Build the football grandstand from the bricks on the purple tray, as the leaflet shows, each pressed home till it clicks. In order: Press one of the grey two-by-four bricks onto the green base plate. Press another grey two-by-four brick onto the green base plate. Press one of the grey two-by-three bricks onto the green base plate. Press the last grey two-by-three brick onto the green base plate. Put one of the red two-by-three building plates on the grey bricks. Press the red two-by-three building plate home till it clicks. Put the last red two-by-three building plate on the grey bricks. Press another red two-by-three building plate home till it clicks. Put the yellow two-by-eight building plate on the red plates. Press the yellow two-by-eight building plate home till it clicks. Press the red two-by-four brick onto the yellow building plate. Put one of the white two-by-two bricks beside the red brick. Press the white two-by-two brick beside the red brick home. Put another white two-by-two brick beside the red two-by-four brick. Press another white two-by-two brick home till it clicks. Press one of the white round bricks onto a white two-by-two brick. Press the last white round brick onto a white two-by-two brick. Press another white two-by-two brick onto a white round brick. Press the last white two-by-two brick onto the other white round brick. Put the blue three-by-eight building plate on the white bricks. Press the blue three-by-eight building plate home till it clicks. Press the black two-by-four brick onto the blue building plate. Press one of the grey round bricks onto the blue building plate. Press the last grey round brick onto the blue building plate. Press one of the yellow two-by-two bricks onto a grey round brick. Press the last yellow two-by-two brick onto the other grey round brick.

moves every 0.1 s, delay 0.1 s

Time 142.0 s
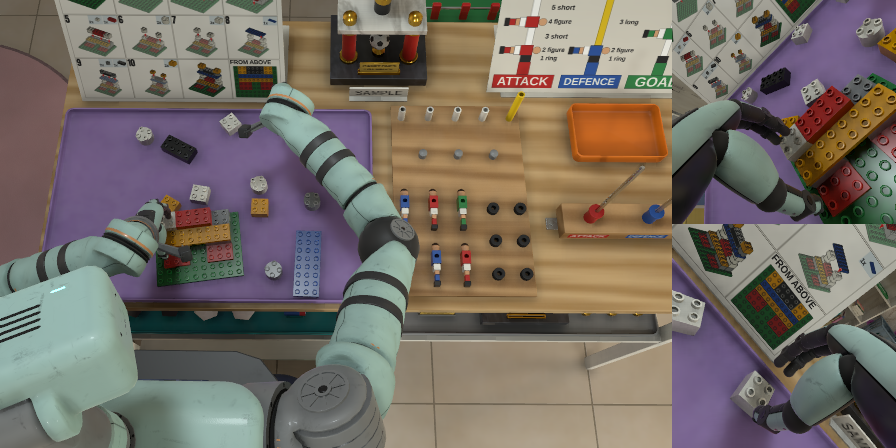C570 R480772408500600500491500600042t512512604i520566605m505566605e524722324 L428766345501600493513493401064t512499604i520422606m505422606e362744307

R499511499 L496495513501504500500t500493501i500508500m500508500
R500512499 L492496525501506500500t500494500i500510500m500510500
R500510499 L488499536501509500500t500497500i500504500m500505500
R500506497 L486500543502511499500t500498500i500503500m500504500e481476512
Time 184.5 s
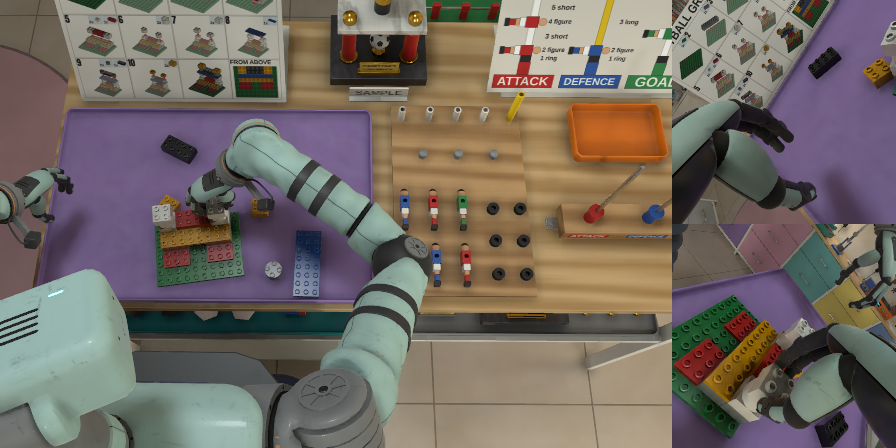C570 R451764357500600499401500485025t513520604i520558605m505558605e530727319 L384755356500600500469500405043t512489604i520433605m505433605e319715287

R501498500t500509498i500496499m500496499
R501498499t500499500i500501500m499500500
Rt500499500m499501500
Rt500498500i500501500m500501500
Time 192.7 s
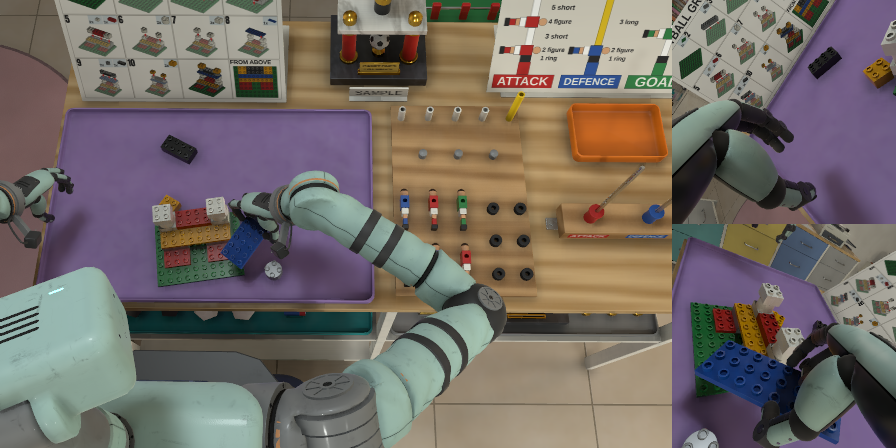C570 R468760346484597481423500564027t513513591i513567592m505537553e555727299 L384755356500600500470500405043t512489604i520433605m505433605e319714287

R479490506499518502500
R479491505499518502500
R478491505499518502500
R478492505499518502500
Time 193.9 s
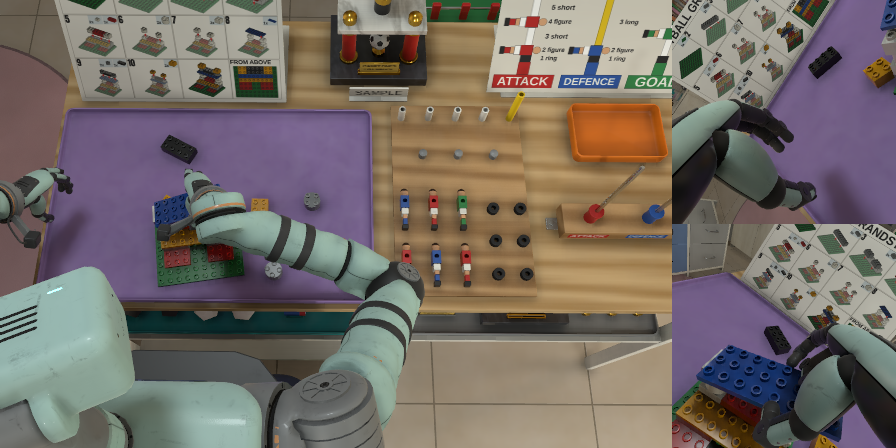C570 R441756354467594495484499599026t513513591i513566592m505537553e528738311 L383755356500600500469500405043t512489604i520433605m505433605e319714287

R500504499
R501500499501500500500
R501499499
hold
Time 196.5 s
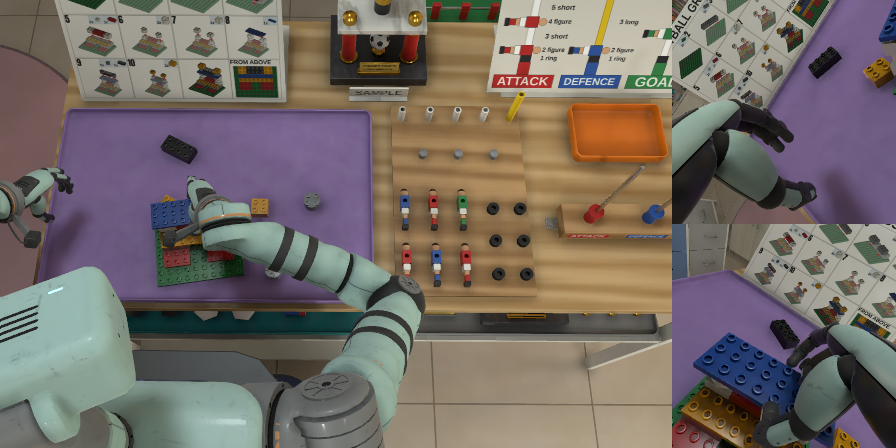C570 R441762354462592495485499599027t513512591i513567592m505537553e528742307 L383755356500600500469500405043t512489604i520433605m505433605e319714287

R501497499t500497500i500503500
R501496499t500493505i499508506m500499504
R501492499t501492506m500500505
R501489499m500500505
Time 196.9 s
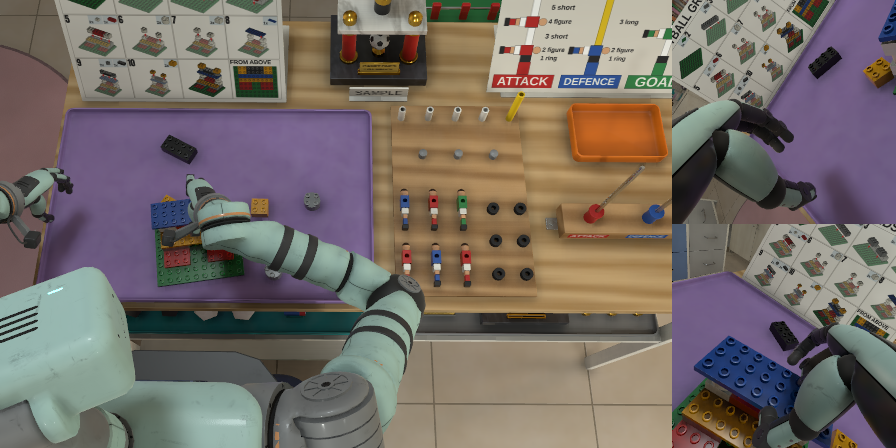C570 R441761354462592495485499599035t513508594i513573595m505537555e528741307 L383755356500600500469500405043t512489604i520433605m505433605e319714287

R501486499m500500505
R501484499t500499501m500500504
R501489499
Rm500500502
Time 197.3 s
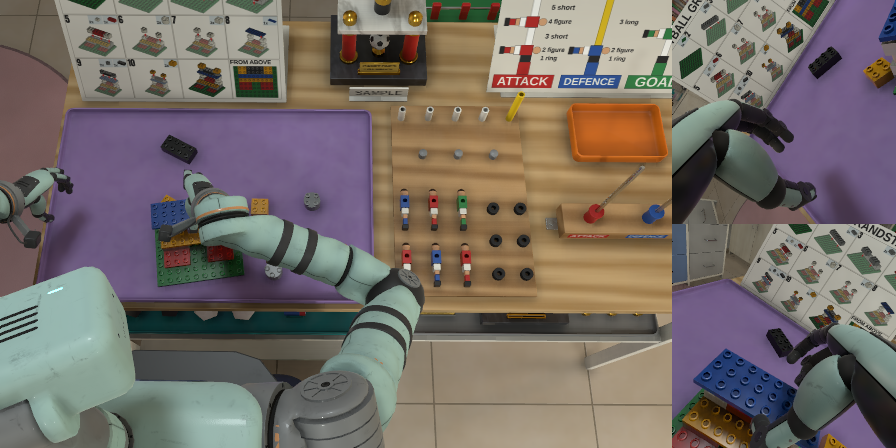C570 R441755354462592496485499599041t513503597i512576598m505537561e528740309 L383755356500600500469500405043t512489604i520433605m505433605e319714287

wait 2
Ri501501501
Rt500497503i502504504m499501509
Rt501492506i504509507m499510528
Rt502489506i505511505m499535540
Rt501491503i505508502m501546533
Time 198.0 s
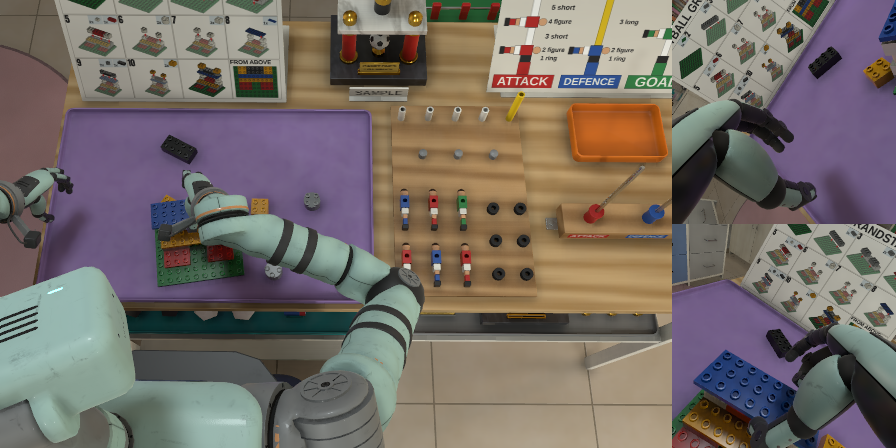C570 R441755354462592495485499599044t513501599i514579601m505537567e528739309 L383755356500600500469500405043t512489604i520433605m505433605e319714287

Rt499494500i504503500m501542515
Rm501525502
Ri501500500
Rm500505500
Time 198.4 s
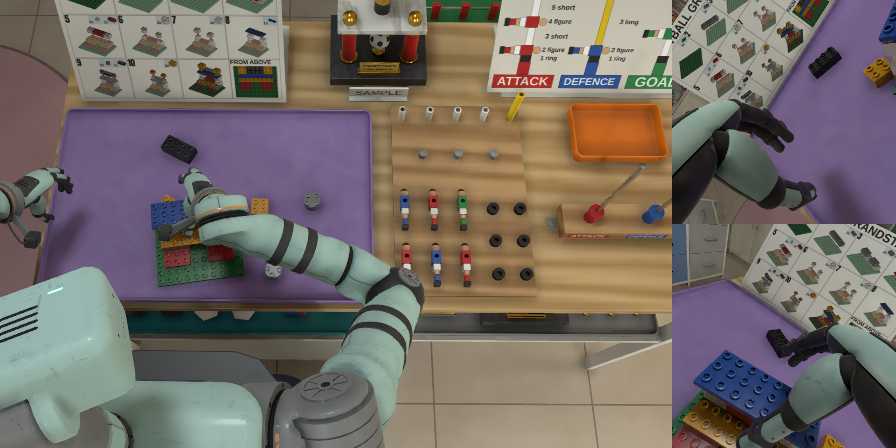C570 R441755354462592495485499599081t513490603i520589604m505585606e528739309 L383755356500600500469500405043t512489604i520433605m505433605e319714287

hold
hold
R500499498500500498500t500506501i500495501m500498500
R500498497500500497500t500509501i500492501m500492500
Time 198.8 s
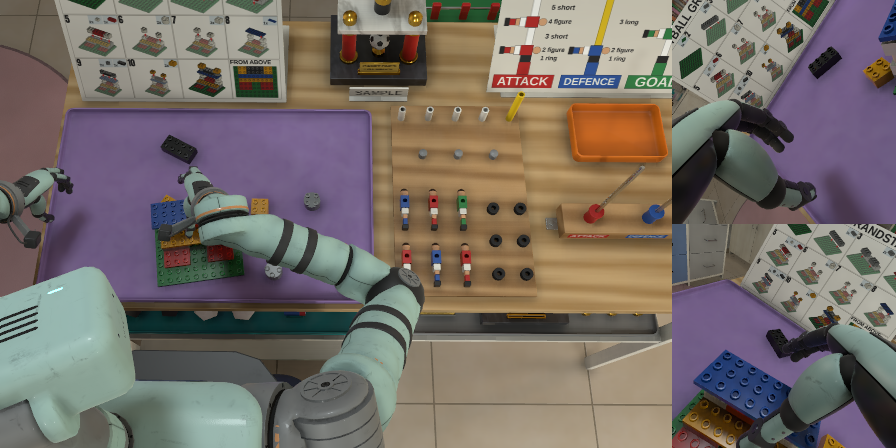C570 R441755354462593495485499599081t513490603i520589604m505590605e528739309 L383755356500600500469500405043t512489604i520433605m505433605e319714287

R500498496500500496500i500492501m500488500
R500498496500500496500t500506500i500494500
R500498496499500496500t500504500i500496500m500495500
R500498496499500495500t500504500i500498500m500499500
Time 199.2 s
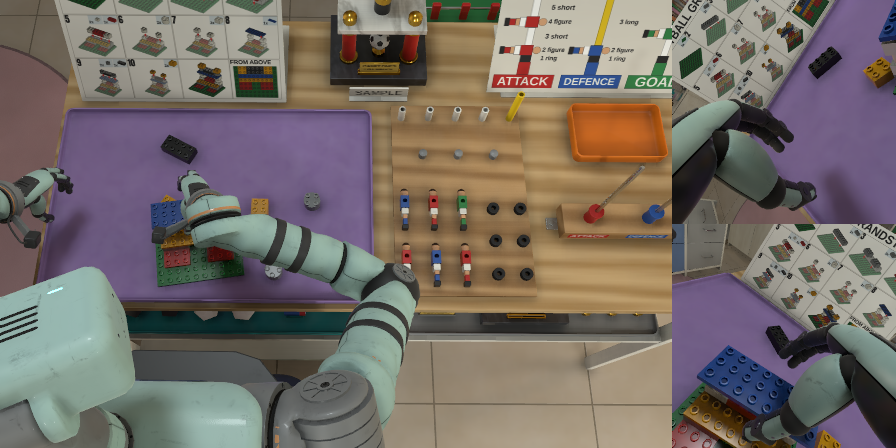C570 R440755353468595495485500599067t513499604i520579605m505579605e526739311 L383755356500600500469500405043t512489604i520433605m505433605e319714287

R500498496500500494500t500501500m500499500
R500497495500500494500
R500498494499499493500
R500499494499499492500
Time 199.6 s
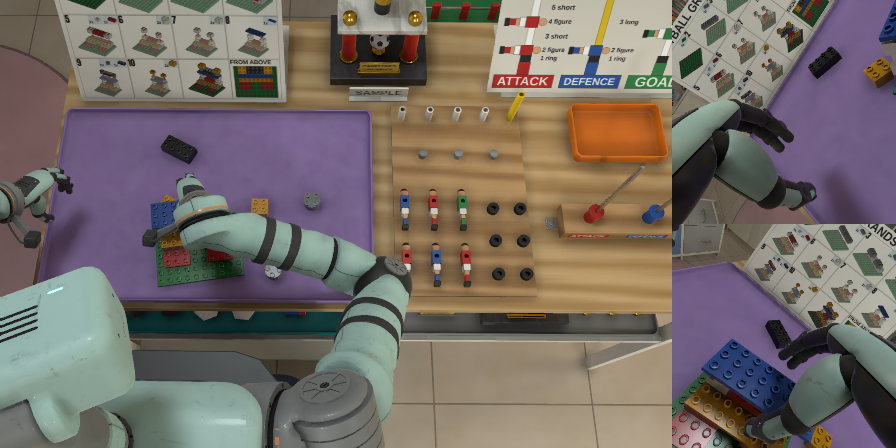C570 R440755351475597495486502599064t513501604i520578605m505578605e523738313 L383755356500600500470500405043t512489604i520433605m505433605e319714287

R500498494499500492500
R500498494499500493500
R500499494499500493500
R500499495500500494500
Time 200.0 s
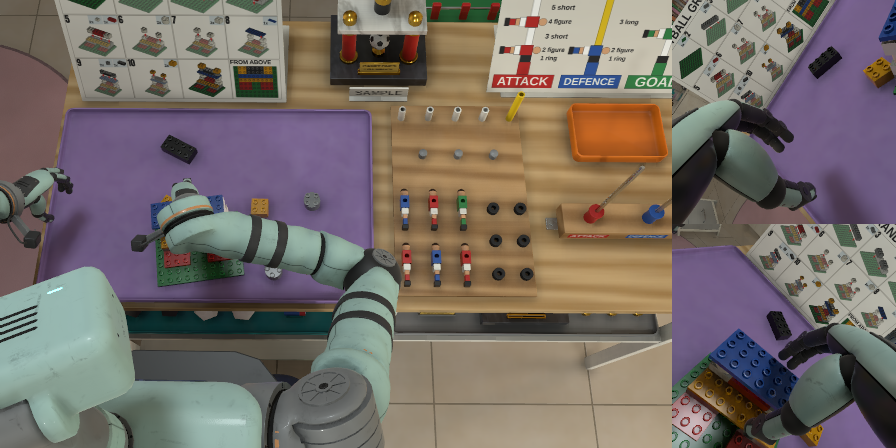C570 R440755349488599493485506599064t513501604i520578605m505578605e519736316 L383755356500600500470500405043t512489604i520433605m505433605e319714287

R500498496500500495500
R500498496499500495500
R500499496500500495500
R500500496500499496500
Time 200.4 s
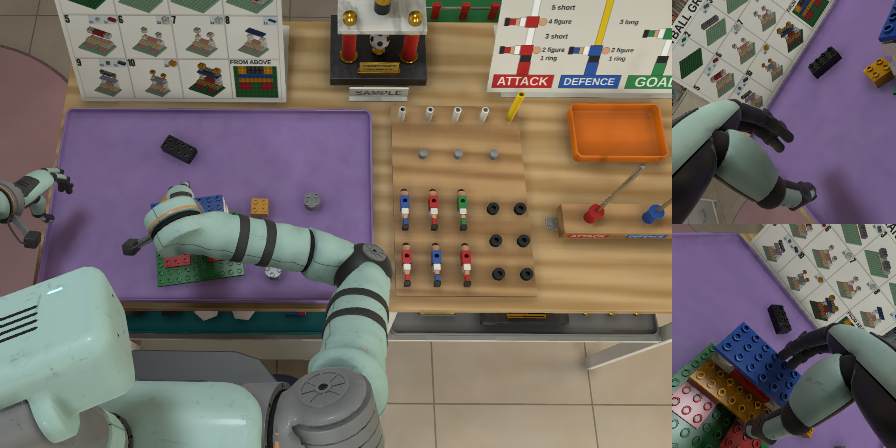C570 R440755347497600492486508599064t513501604i520578605m505578605e515735318 L383755356500600500470500405043t512489604i520433605m505433605e319714287

R500501496499500497500
R501502497500500498500
R501502498500500499500
R501503499
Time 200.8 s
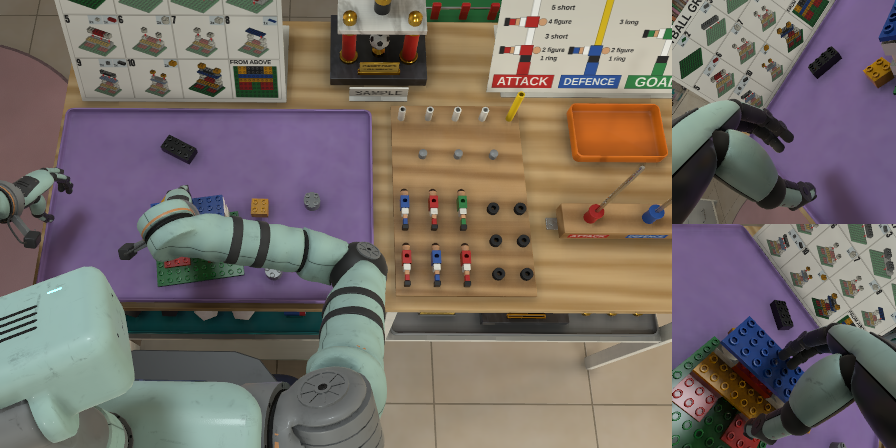C570 R440756346501600492486508599064t513501604i520578605m505578605e514735318 L383755356500600500469500405043t512489604i520433605m505433605e319714287

R501504499
R501503499
R501504499
R501505499i500499500
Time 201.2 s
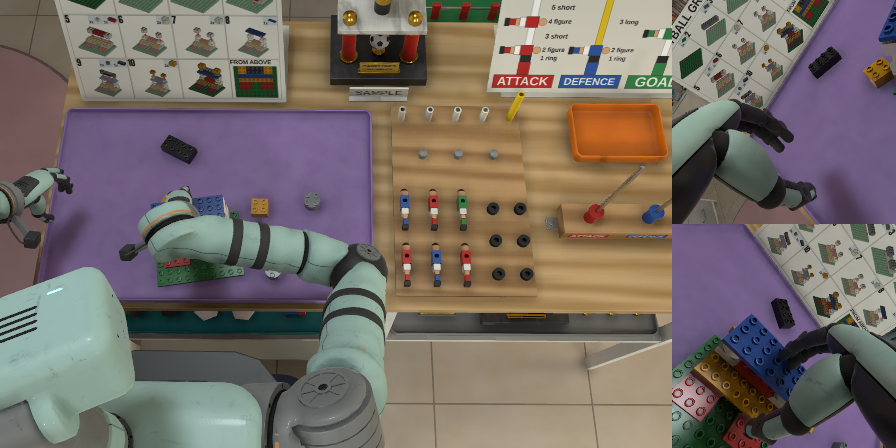C570 R440757346501600492486508599064t513501604i520578605m505577605e514735318 L383755356500600500469500405043t512489604i520433605m505433605e319714287

R501506498
R501507498i501500500m501501500
R501508499
R501509499m501501501
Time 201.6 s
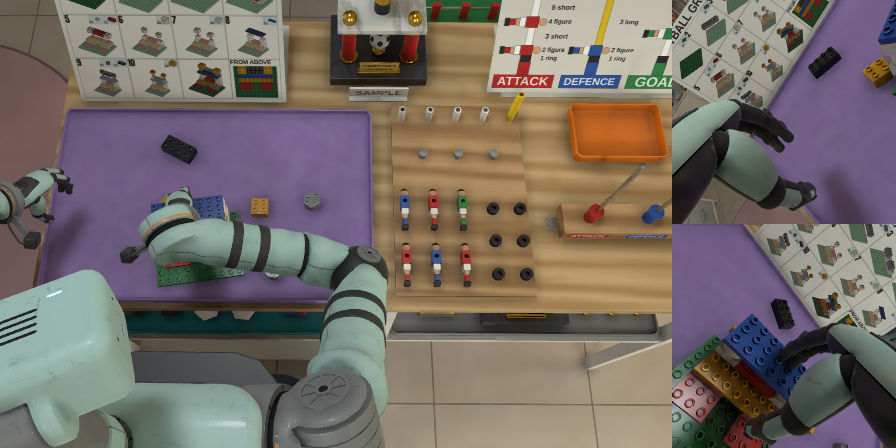C570 R440758346501600493486507599064t513501604i520578605m505577605e514736317 L383755356500600500469500405043t512489604i520433605m505433605e319715287

R501508499
hold
hold
R501503499498500500500m500501502
R501498499500500500500
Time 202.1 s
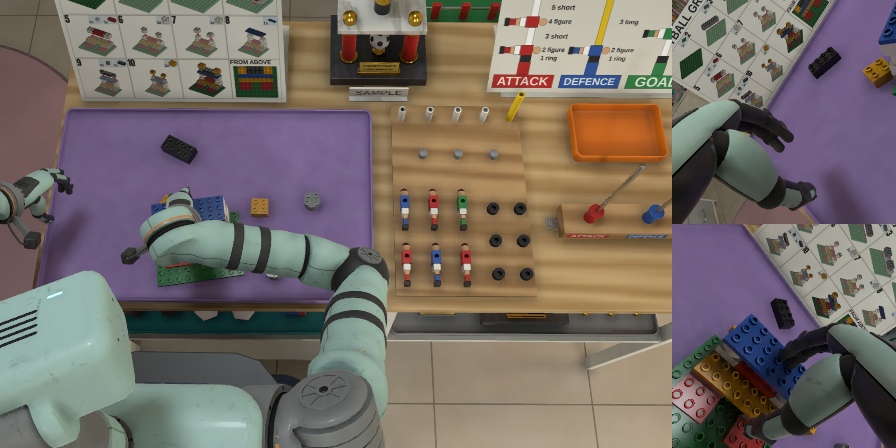C570 R440759347501600494486506599064t513501604i520577605m506577604e514736317 L383755356500600500469500405043t512489604i520433605m505433605e319715287

R500492499
R500488499m500501501
R501490498m500500499
hold
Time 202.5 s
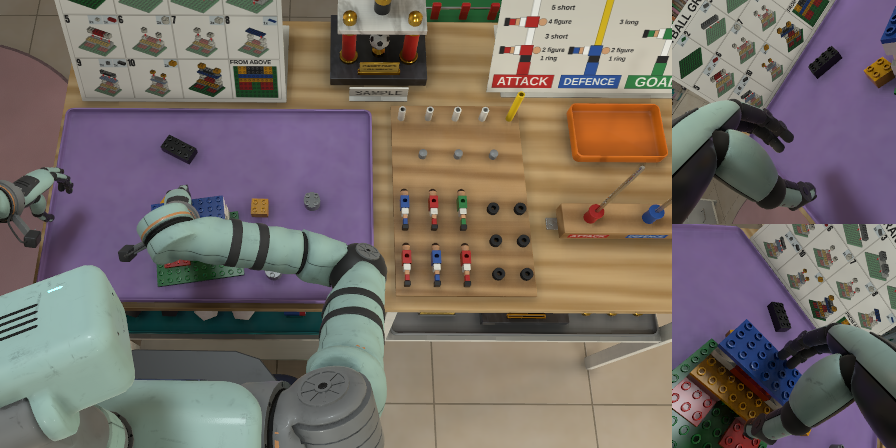C570 R440756347501600494486506599065t513501604i521578605m506578606e513735318 L383756356500600500470500405043t512489604i520433605m505433605e319714287

Ri499500500
hold
hold
hold
R505494501t500506500i500494500m500494500 L506500503500501500500m500499500
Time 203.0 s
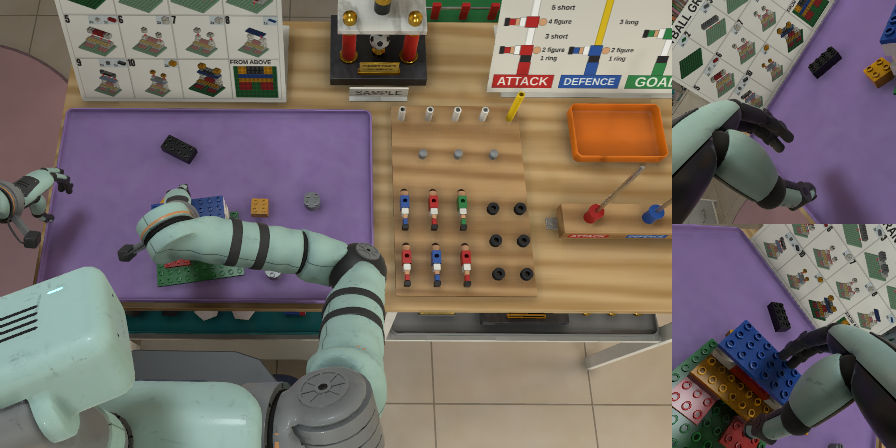C570 R440755347501600494486506599065t513501604i520578605m506578605e513735318 L383755356500600500470500405043t512489604i520433605m505433605e319714287

R512490503500501500500m500490500 L512502509
R526493508501503500500t500506500m500495500 L521506517500502500500
R539498513501504500500t499505500i500495500m500495500 L530509524500504500500
R546505517501504500500t499501500i500499500m500499500 L536511529500504500500
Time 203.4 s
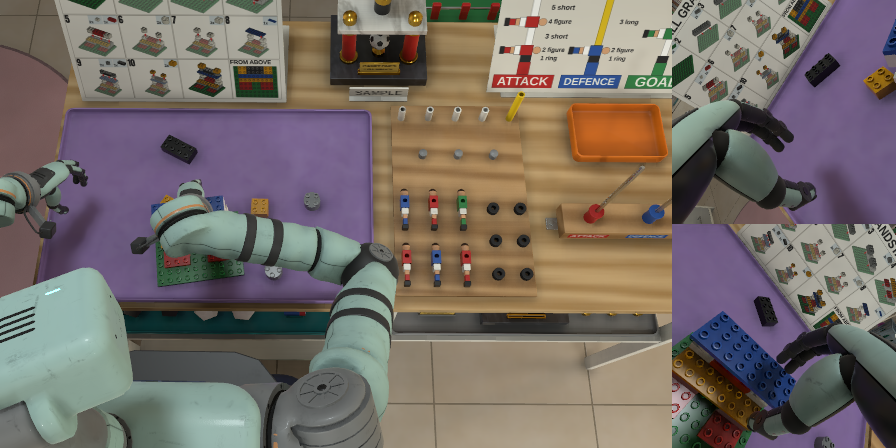C570 R448753349501600495489505599052t513507604i520572605m505571605e518734318 L390758362500600500467500406044t512489604i520433605m505432605e323719293

R549509518502505500500t500505500i500497500m500497500 L538512531501504500500
R548512516502505500500t500502500i500498500 L538512531501505500500
R547514516502504500500t500503500 L538512531501505500500
R547516517502504500500t500507500i500496500m500496500 L538512531501504500500
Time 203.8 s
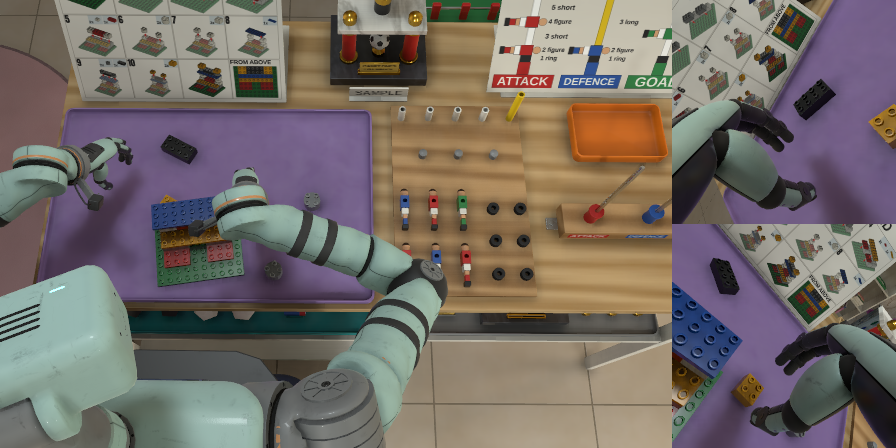C570 R469758358500600497496503600046t513510604i520569605m505568605e536734311 L407764376500600499460499408044t512489604i520433605m505432605e338726307

R546518516502505500500t500502500i500499500m500499500 L537512530501504499500
R542520515502505500500t500499500 L535511529501504499500
R537520513502504500500t500497500m500502500 L532510527501504500500
R525517508m500501500 L523507519501503500500
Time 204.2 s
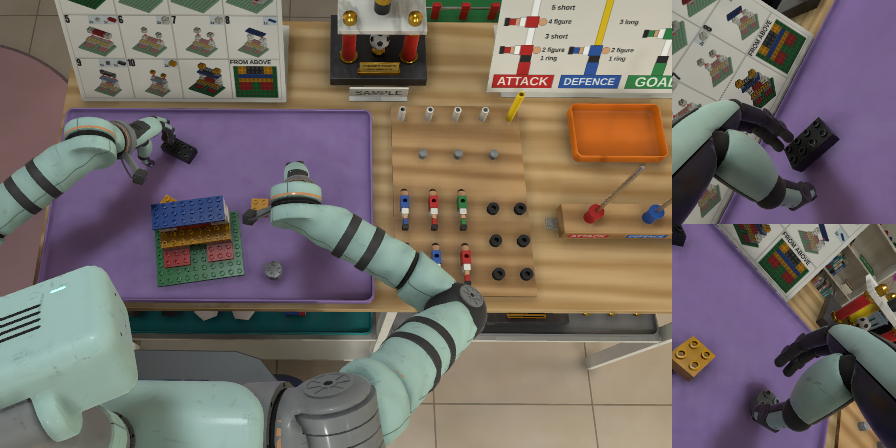C570 R487766364500600499502501600041t513513604i520567605m505567605e549732301 L421769388500600499455499411044t512489604i520433605m505432605e356729318

R513512503 L514503511
R504505500 L506500505
hold
hold
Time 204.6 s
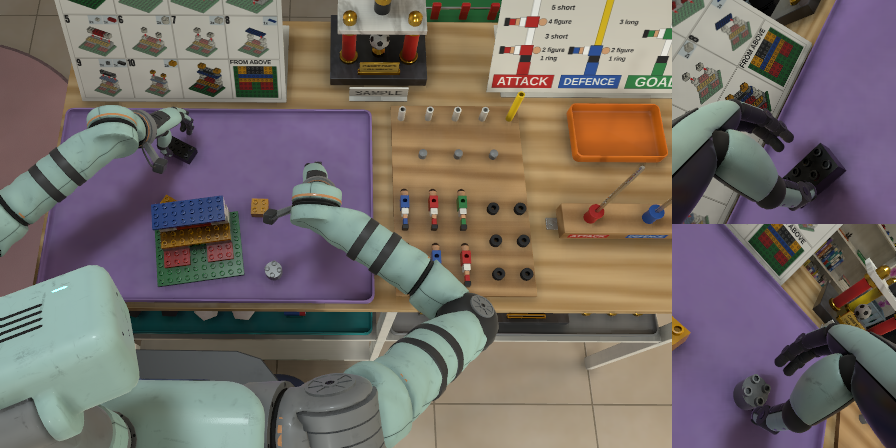C570 R495772367499600500504500600044t513511604i520567605m505568605e553732297 L429772395500600499452499412044t512489604i520433605m505432605e365728322

R499499499
hold
hold
hold
R498498500
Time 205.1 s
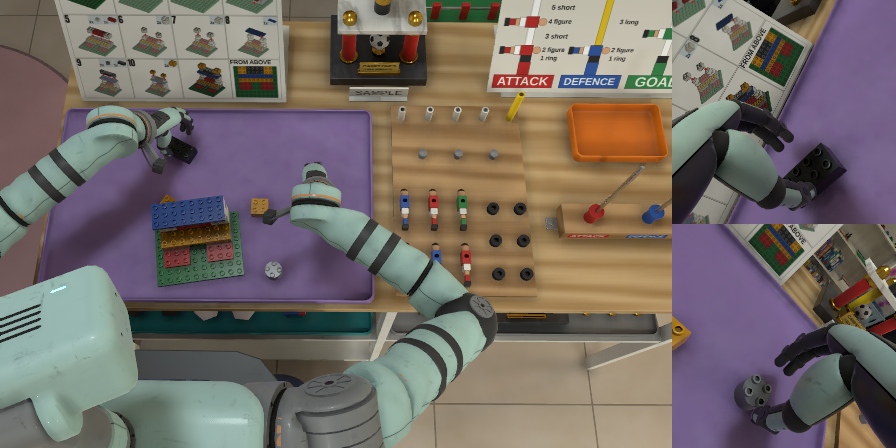C570 R495772367500600500504500600044t513511604i520567605m505568605e553732297 L429772395500600500453500412044t512489604i520433605m505432605e365728322

Re499498504
R499499499
hold
hold
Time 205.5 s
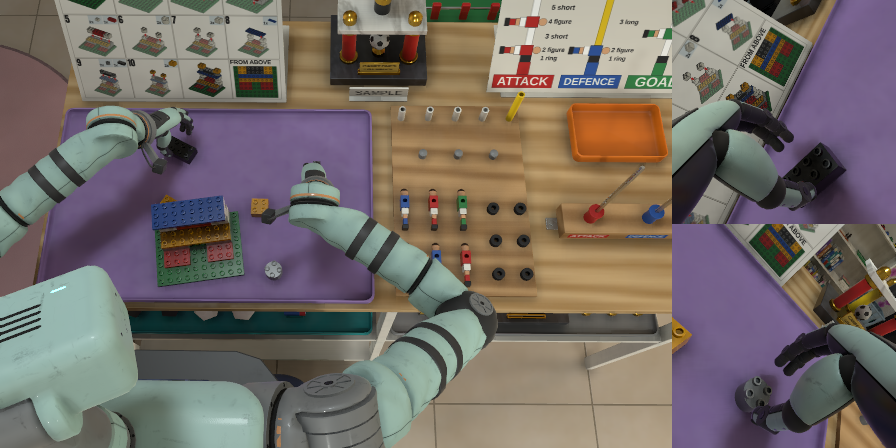C570 R494772367500600500504500600044t513511604i520567605m505568605e553732298 L428772395500600500453500412044t512489604i520433605m505432605e365728322

L499502499
L497506499
L497510500501501500500
L497512500
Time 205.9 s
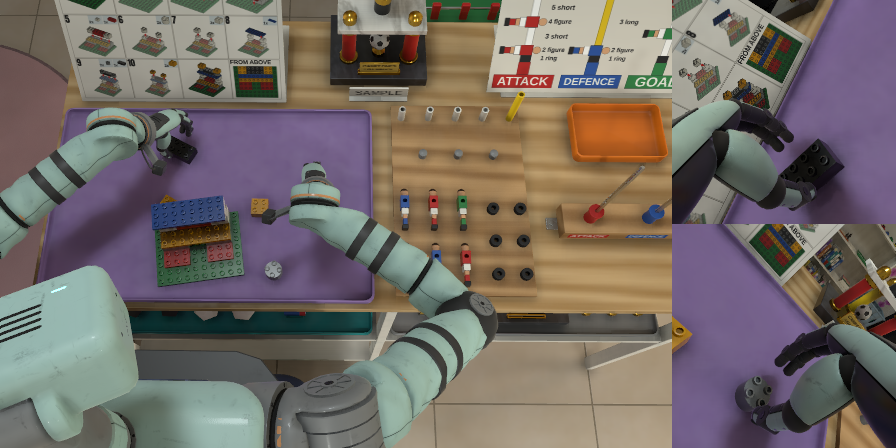C570 R494772367500600500504500600044t513511604i520567605m505568605e553732298 L428774395500600500452500412044t512489604i520433605m505432605e365729322

L498510500
L499507499t500497500i500503500m500503500
L500504499t500495500i500505500m500505500
L500502499m500505500
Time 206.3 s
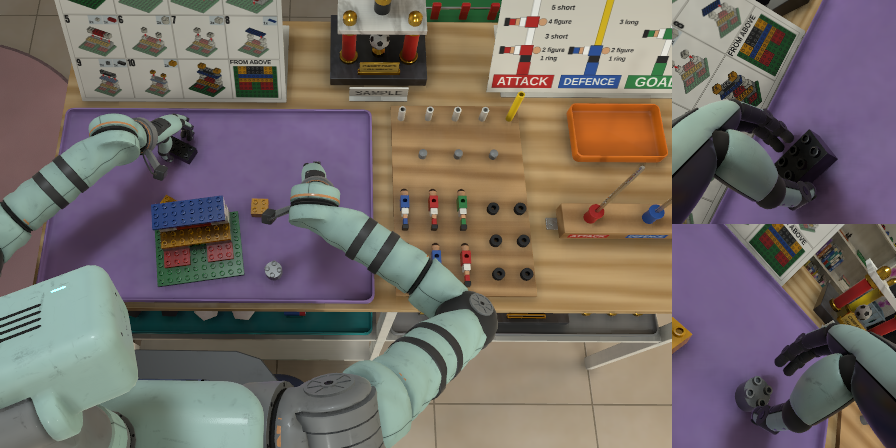C570 R494772367500600500504500600044t513511604i520567605m505568605e553732298 L427779395500600500452500412041t513488604i520434605m505433605e365731321

Lt500495500i500504500m500505500
Lt500496500i500504500m500505500
Lt500496500i500504500m500505500
Lt500496500i500504500m500505500
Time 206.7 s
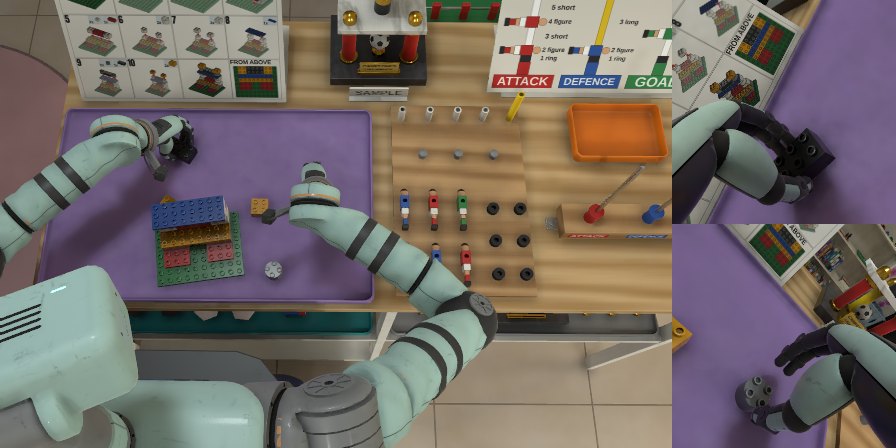C570 R494772367500600500504500600044t513511604i520567605m505568605e553732298 L427780395500600500452500412031t513483604i520439605m505440605e366731321

Lt500501500i500504500m501500500
Lt500494499i499502500m500503499
L499499499t501487497i499504499m500506498
Lt502481495i499506498m499508497
Li499507498
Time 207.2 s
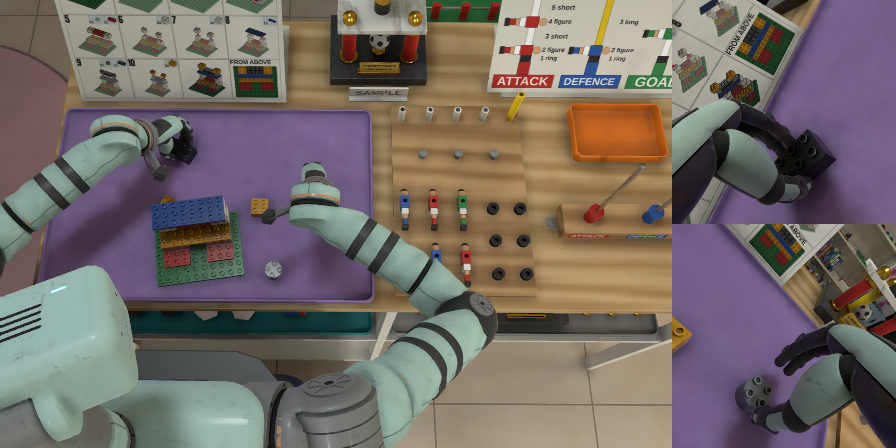C570 R494772367500600500504500600044t513511604i520567605m505568605e553732298 L427780395500600500452500412028t512482604i520441605m505441605e366731321

Lt502482496i499508498m500509497
Lt501483496i499509498
hold
hold
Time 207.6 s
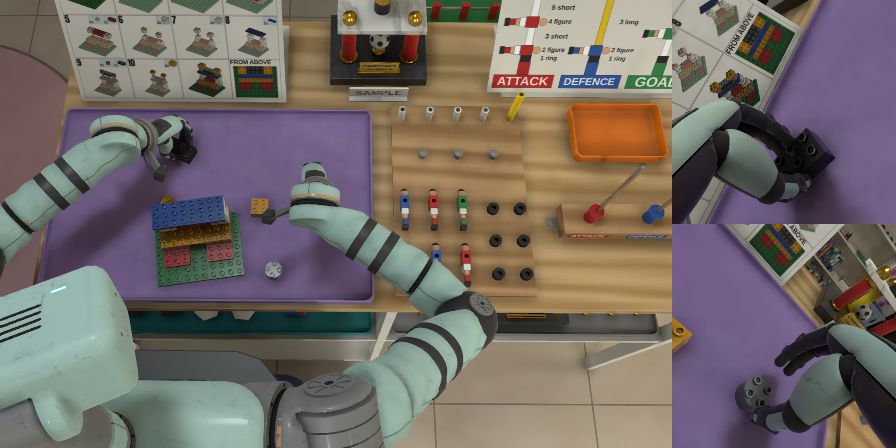C570 R494772367500600500504500600044t513511604i520567605m505568605e553732298 L427780395500600500452500412027t513481604i520441605m506442605e366731321

L499491498500499500500
L500483496500498500500
L503474486500494500500
L507467474500489500500
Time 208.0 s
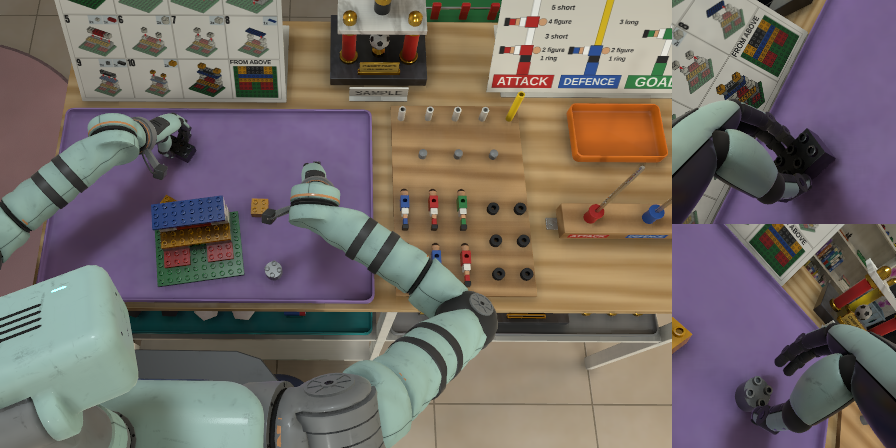C570 R494772367500600500504500600044t513511604i520567605m505568605e553732298 L427776395500600500453500412027t513481604i520442605m506442605e365730321

L510465465500486500500
L512466461500483500500
L513470458499481500500
L513473458499481500500
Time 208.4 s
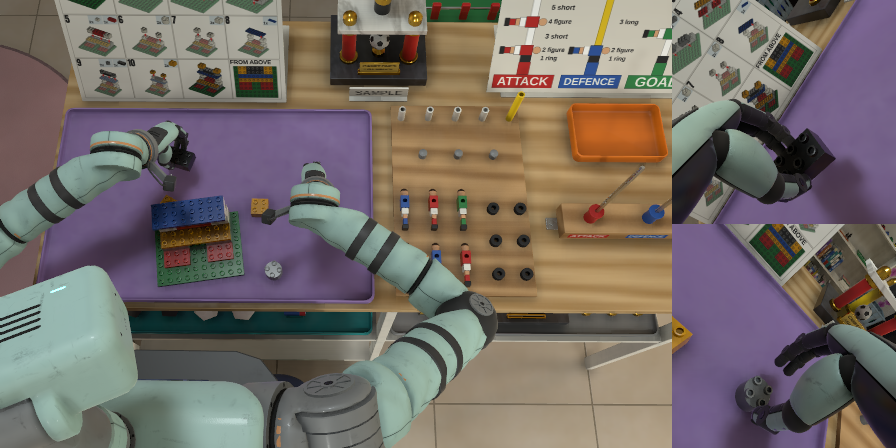C570 R494772367500600500504500600044t513511604i520567605m505568605e553732298 L431762381500600501473501404026t513481604i520442605m506442605e363732319

L513477458500481501500
L512483459500482501500
L510491466500485501500
L508500474499489501500
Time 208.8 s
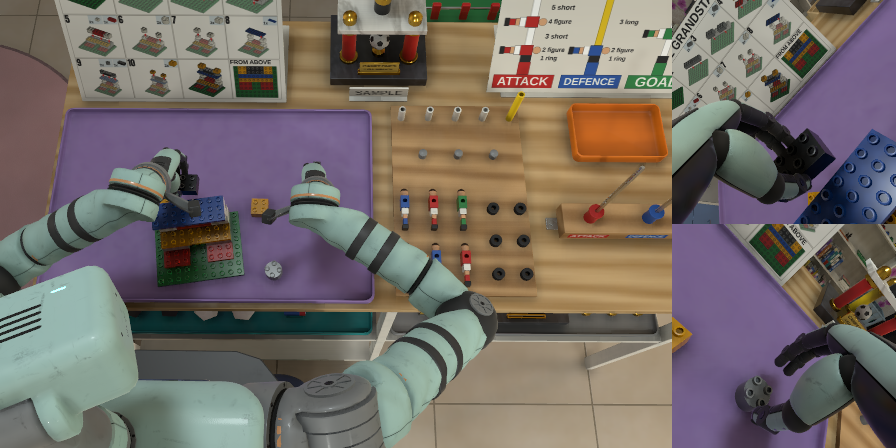C570 R494772367500600500504500600044t513511604i520567605m505568605e553732298 L437753363501600502501502400026t513481604i520442605m506442605e372739316

L505506485499493500500
L501509494
L499506498
hold
